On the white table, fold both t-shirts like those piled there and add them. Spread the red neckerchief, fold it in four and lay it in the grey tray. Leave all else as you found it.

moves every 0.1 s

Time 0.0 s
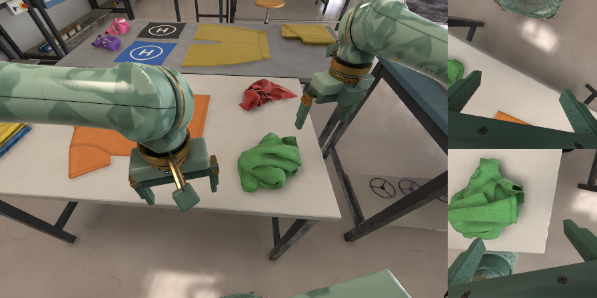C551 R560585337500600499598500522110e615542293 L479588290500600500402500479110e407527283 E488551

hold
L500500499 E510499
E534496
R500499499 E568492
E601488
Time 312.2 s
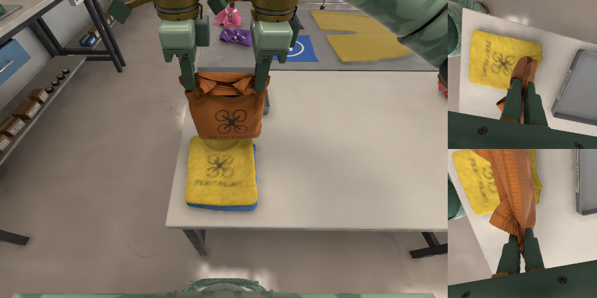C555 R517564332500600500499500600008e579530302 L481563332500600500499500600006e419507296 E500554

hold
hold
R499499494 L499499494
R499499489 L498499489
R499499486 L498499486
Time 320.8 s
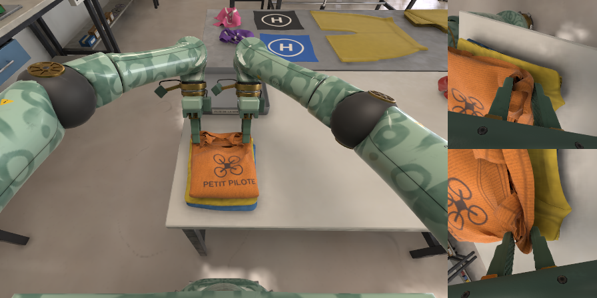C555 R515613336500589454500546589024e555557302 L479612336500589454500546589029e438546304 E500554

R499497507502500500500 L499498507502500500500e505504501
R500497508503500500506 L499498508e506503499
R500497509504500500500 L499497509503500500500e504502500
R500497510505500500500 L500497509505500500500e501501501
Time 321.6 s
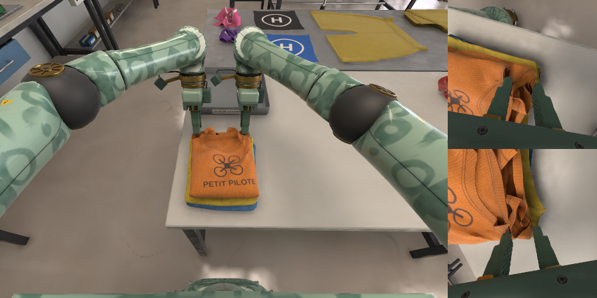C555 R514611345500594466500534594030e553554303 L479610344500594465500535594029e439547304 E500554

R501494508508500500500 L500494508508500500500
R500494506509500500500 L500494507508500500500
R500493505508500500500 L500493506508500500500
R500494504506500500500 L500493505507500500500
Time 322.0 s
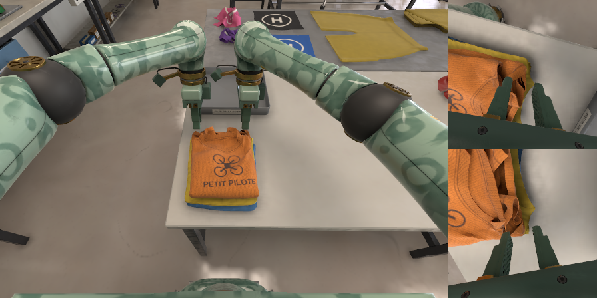C555 R514609347500597476500524597030e558554303 L478608347500597475500525597029e434544304 E500554

R500496503504500500500 L500496503504500500500
hold
hold
R500499499 L500499499
R500498499500500500505 L500498499501500500505
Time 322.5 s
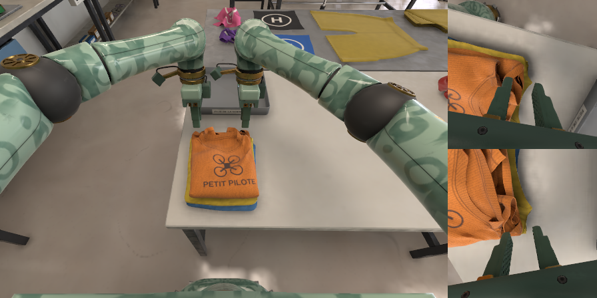C555 R515608348500598480500520598030e560554303 L479607348500598479500521598029e433544304 E500554

R501492499502503500500 L498491499503497500500
R502485499505506500504 L496484499505494501505
R504480498506508499500e518495500 L494479498506492501500
R505479497506508499506 L494478496507491501506
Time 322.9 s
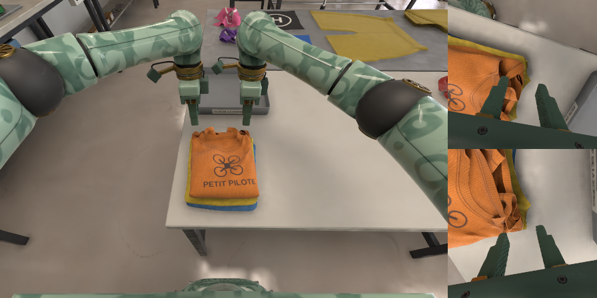C555 R515603348499599485507515599039e565552303 L477602348500599485493515599039e427540304 E500554

R506479497507509499500 L491478496508490501500
R508479496507510499506 L490478496508490500505
R510479494507510499500 L488479494507490500500
R512480493507509499503 L486480493506489501504
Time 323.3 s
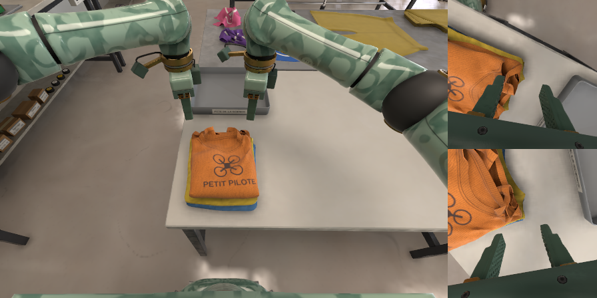C555 R519594346500600496521504598051e574548303 L473593346501600497478503598050e417533302 E500554

R513481491504508500500 L484481491504488501500
R515482489501508500504 L482482489501488501504
R518483487500507500500 L479483487499487500500
R520484486499506500504 L477484486499487500503
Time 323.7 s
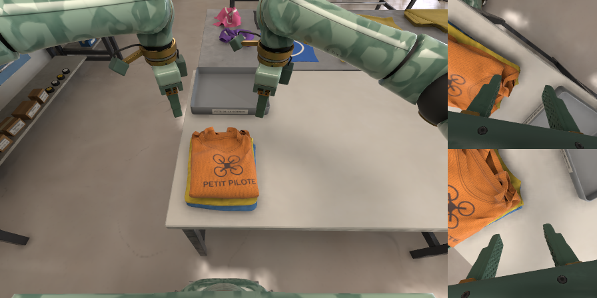C555 R524587343500600501531499595058e583543301 L467586343500600501463499593058e408526298 E500554

R522485484499506500500 L475484484499487500500
R524486483499507500503 L473486483499488500504
R526487482499506500500 L472488482500488500500
R526488482499506500503 L472489482500488500500
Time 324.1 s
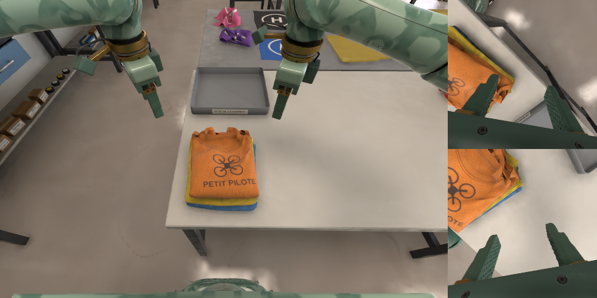C555 R535581336500600500541500591065e595538296 L455580335500600501445499583065e397521291 E500554

R526490481499506500500 L472490482499489500500
R526492481499505500500 L471492482499490500505
R525493483500504499500 L473494482499491501500
R523494484499504499500e520498485 L475495484499492501500
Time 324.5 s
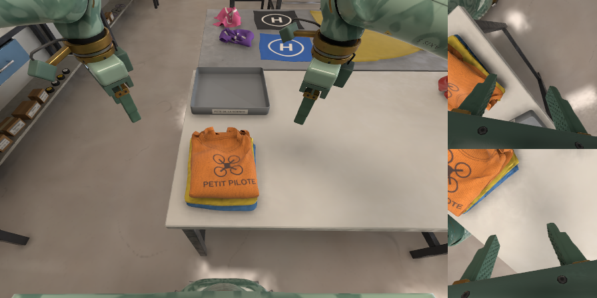C555 R544577329499600500547500588068e606534290 L444577329501600501434500575070e386519282 E500554

R514497490 L484497490499495500500
R505499496499501500503
hold
hold
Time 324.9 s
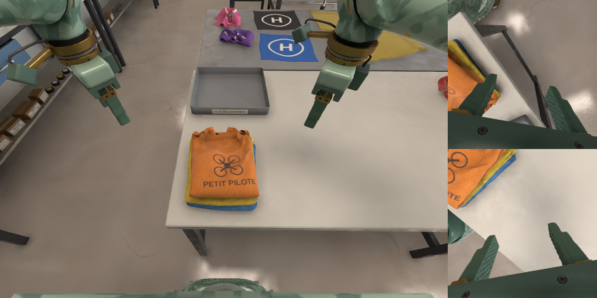C555 R549576326500600500550500587071e609535287 L439576325501600500429500571070e383519279 E500554

hold
hold
hold
B500496500
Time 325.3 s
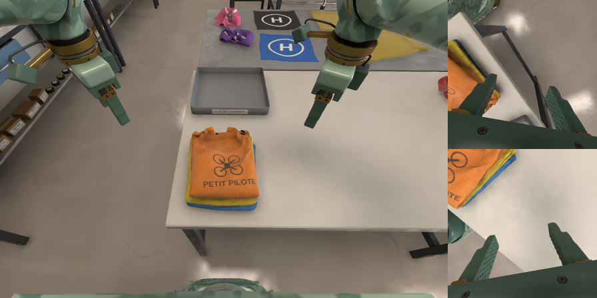C555 R549576326500600500550500587071e609535287 L439576325500600500429500571070e383519279 E500554

B500491500
B500486500
B501482500
B501477500
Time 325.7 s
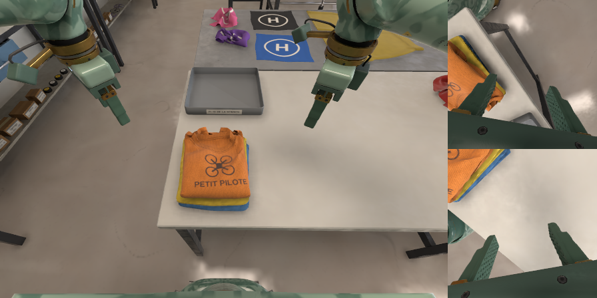C555 R549576326500600500550500587071e609535288 L439576326500600500429500571070e383519279 E500554

B501473500
B500468500
B501464500
B501460500
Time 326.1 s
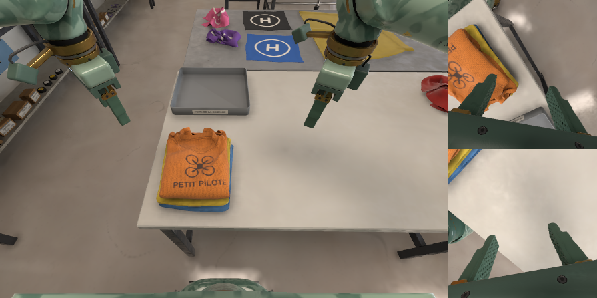C555 R549576326500600500550500587071e607535287 L439576326500600500429500571070e381519279 E500554

B501456500
B501452500
B501449500
B501445500
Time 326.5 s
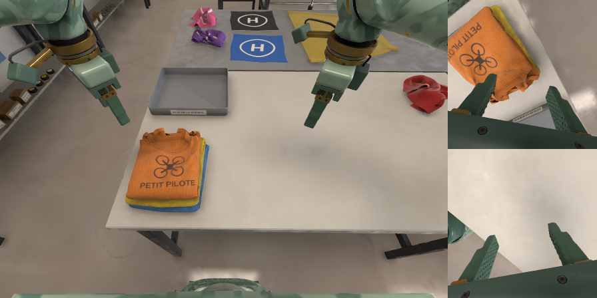C555 R549576326500600500550500587071e606535287 L439576326500600500429500571070e380519279 E500554

B502443500
B502440500
B501437500
B501435500
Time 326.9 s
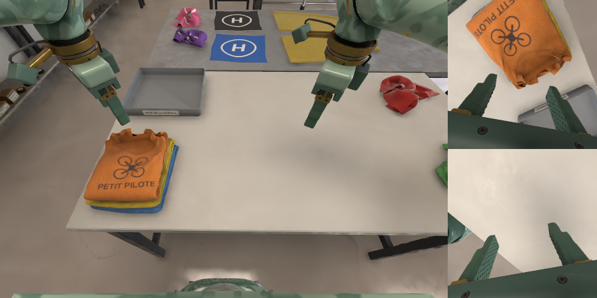C555 R549576326500600500550500587071e609535287 L439576325501600500429500571070e383519279 E500554

B502434500
B502432500
B502431500
B502430500
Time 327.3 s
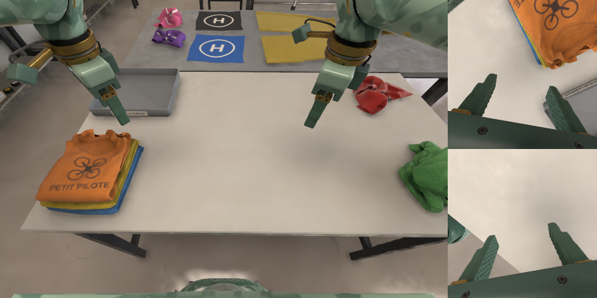C555 R549576326500600500550500587071e605535287 L439576325500600500429500571070e379519279 E500554

B501430500
B501430500
B502429500
B502430500
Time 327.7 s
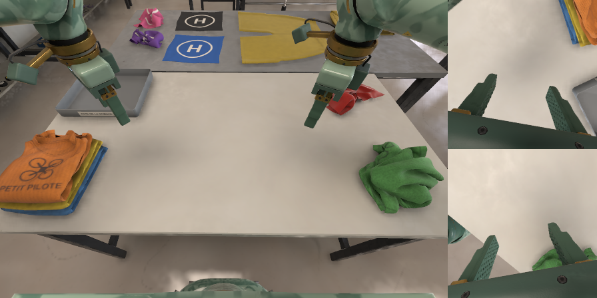C555 R549576326500600500550500587071e605535287 L439576326500600500429500571070e379519279 E500554

R501500500 B502431500
B501432500
B501433500
B502436500
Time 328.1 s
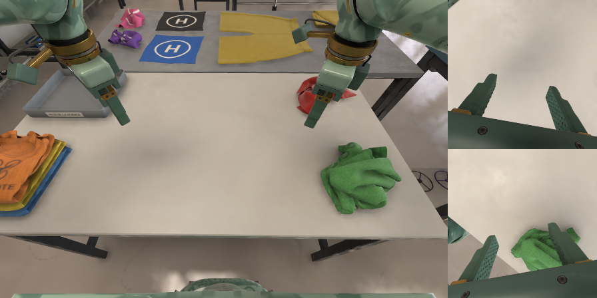C555 R549577326500600500550500587071e608535287 L439576326500600500429500571070e383519279 E500554

B502438500
B501440500
B501442500
B501446500
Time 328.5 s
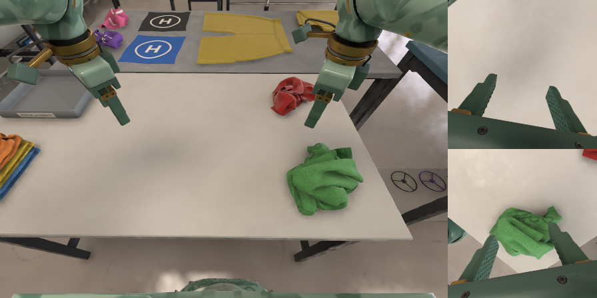C555 R549576326500600500550500587071e605535287 L439576326500600500429500571070e380519279 E500554

B501448500
B501452500
B501456500
B501460500
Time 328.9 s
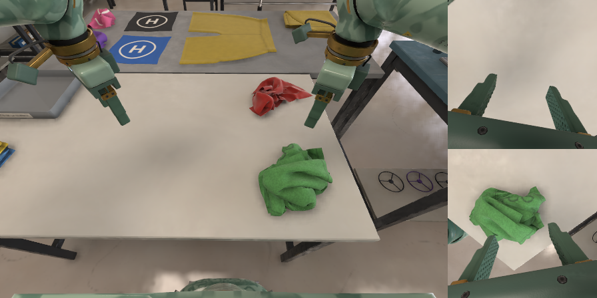C555 R549577326500600500550500587071e608535287 L439576325500600500429500571070e383519279 E500554

B501464500
B501468500
B501472500
B501477500
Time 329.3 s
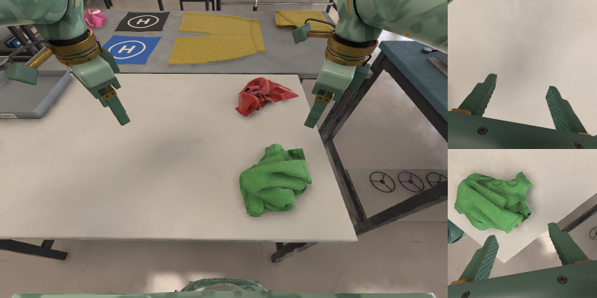C555 R549577326500600500550500587071e607535287 L439576325500600500429500571070e382519279 E500554

B501482500
B500486500
B500491500
hold
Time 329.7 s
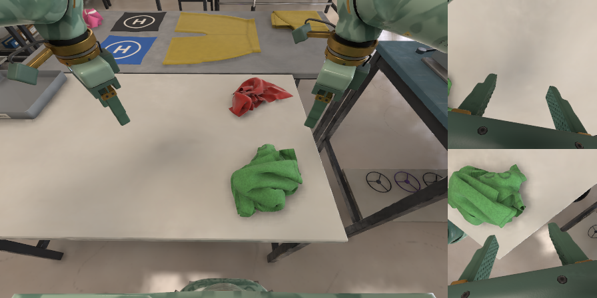C555 R549577326500600500550500587071e608535287 L439576326500600500429500571070e382519279 E500554

hold
hold
hold
hold
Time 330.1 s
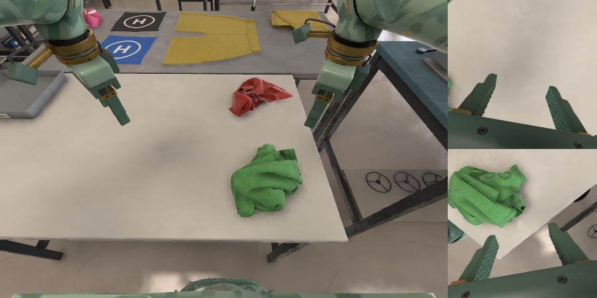C555 R549576326500600500550500587071e609535287 L439576326500600500429500571070e383519279 E500554

E496501
E479504
E459507
E449508
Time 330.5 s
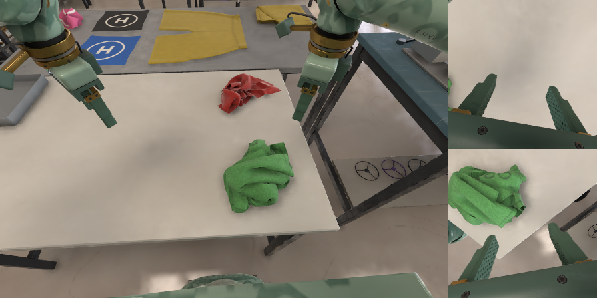C556 R539576330500600500541500591071e603534298 L430575320500600500423500564070e379519268 E494555

E459506
hold
hold
hold
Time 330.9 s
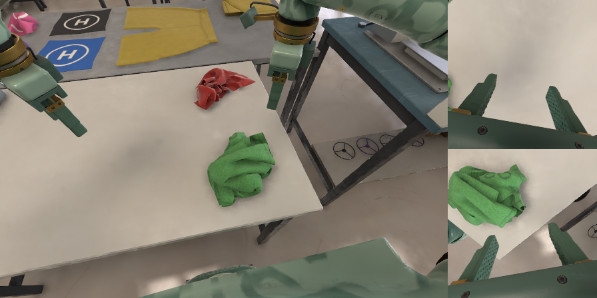C557 R528576334500600500531500595071e594534309 L420575312500600500416500555070e375518255 E488556

hold
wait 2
R502503495500496500497
R503508490500492500494
R504511487500489500500
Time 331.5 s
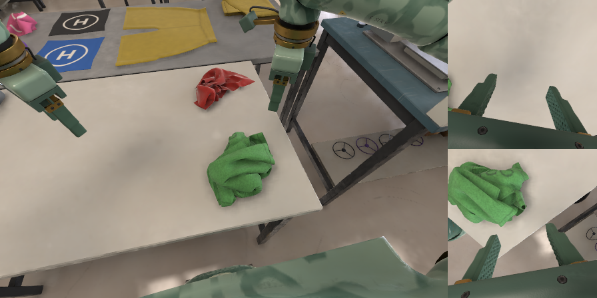C557 R528577333500600500525500597065e595535309 L420575311500600500416500555070e375518254 E488556

R504512487500488500497
R505513486500488500500
R505515486500487500497
R504517485500486500500
